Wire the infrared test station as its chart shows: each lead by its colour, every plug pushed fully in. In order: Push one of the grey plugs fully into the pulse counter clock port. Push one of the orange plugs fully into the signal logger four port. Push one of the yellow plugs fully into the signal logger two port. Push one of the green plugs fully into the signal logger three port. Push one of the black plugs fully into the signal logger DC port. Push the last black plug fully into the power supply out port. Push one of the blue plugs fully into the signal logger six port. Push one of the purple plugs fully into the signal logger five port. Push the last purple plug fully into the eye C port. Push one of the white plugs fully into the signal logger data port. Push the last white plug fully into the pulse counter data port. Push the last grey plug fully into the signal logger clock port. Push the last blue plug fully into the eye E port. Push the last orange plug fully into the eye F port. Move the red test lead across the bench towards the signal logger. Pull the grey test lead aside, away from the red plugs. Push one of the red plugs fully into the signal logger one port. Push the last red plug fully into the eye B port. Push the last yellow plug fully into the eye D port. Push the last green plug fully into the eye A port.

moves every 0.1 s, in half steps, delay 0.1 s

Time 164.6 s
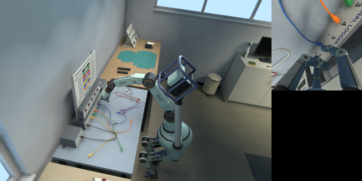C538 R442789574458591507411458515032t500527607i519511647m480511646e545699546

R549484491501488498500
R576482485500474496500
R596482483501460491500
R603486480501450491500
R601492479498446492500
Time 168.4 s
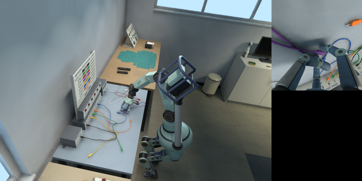C538 R501805561475591467444459428032t500527607i520509647m479511648e566687545

Rm502502497
Ri500501500m501501499
Ri494496501m506496501
Ri489494496m508494498
Ri489493496m509494497
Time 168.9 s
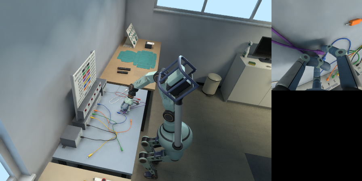C538 R501805561475591467444459428032t500527607i519511647m481512646e566687545

Ri488493494m511494495
Ri489494495m510495496
Ri488495494m511496496
Ri489497495m510498497
hold
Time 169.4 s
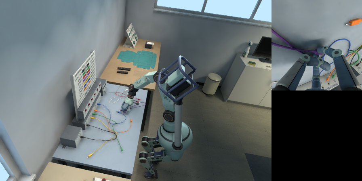C538 R501805561475591467444459428018t500527608i511503644m488504645e566687545

Rt500500498i489499495m510499496
Rt500500497
hold
hold
hold
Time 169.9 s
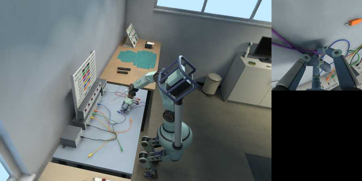C538 R501805561475591467444459428018t500527605i511503644m488504645e566687545

hold
R505494510
R511486519
R505468525
R493450529501502498500
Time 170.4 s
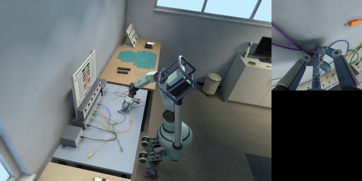C538 R502804563475591467444459428018t500527605i511503644m488504645e567686545

R484436532502512497500
R483430534502522497500
R491454521
R496484507501504498500
hold
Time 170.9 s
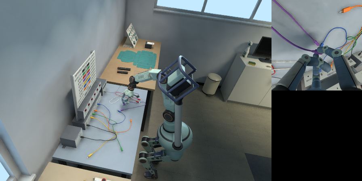C538 R500788571473592471436461434018t500527604i511503644m488504645e572684542

hold
hold
R480470509501516498500
R454442516502532497500
R430438510505544496500
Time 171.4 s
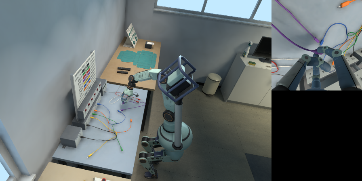C538 R498786572473592473433462437018t500527605i511503644m488504645e573684542

R408450498505552496500
R398474482503556499500
R396500466502558501500
R400526455502558504500
R408546448503556507500
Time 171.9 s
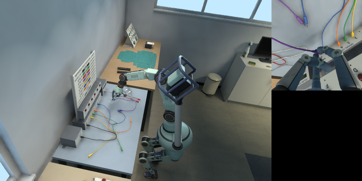C538 R471777569467594493408466479018t500527604i511503644m488504645e567686541

R413560447500552507500
R417566452499544509500
R426566464499534509500
R436562478500524507500
R455546492
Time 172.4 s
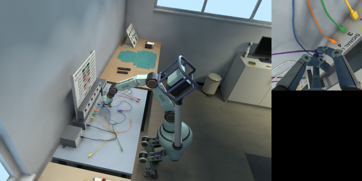C538 R448793558461592508410460517018t500527605i511503644m488504645e550695540

R473530502
R486516503
R494508501
hold
R500502500
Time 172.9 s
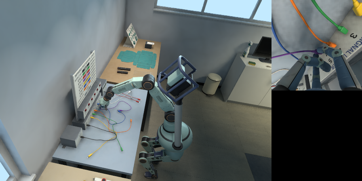C538 R442799557460591509411459519018t500527604i511503644m488504645e543701540

hold
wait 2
R498498506500504500500t500500503
R496496509499506502500t500499500
R494496510501504503500
R494496510502504501500t500500498
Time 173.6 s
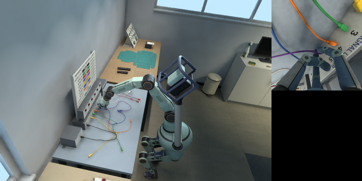C538 R442798559460591510412459522018t500526606i511503644m488504645e542701540

R494498506
R493500503
R493500500
R492500502497500501500
R491500503489500502500
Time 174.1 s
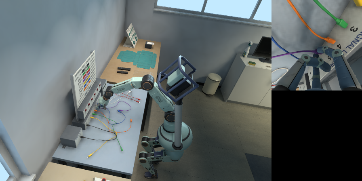C538 R440798560460591511412459523018t500527604i511503644m488504645e541702541

R491500506481500504500
R492500509471500505500
R491500506466500504500
R492500502500500500500
R492502495539500494500
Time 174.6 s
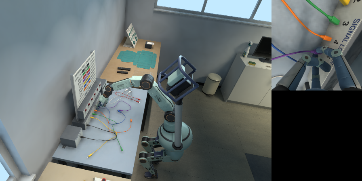C538 R438798561457590493413461531017t500527604i510501643m487502645e540704545

R491502487559498490500
R490502489561498490500
R492498497527500498500
R493496503477502507500
R495498511446502510500
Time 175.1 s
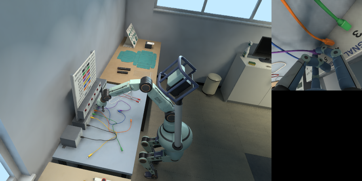C538 R437798560463590523411458517017t500527604i509500643m486502645e538705537

R494500513440500512500
R493498507470500507500
R494498498518500497500
R497498493534498496500
R500498496520498499500
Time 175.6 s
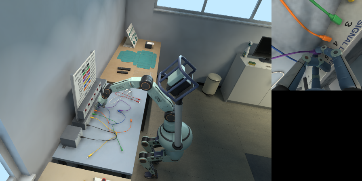C538 R437798561460591506412459525017t500527604i510499642m487502645e539704543

R503500499
hold
hold
Rt500500502i495501498m506500498
Ri507504499m492505499
Rt500500503m493504499
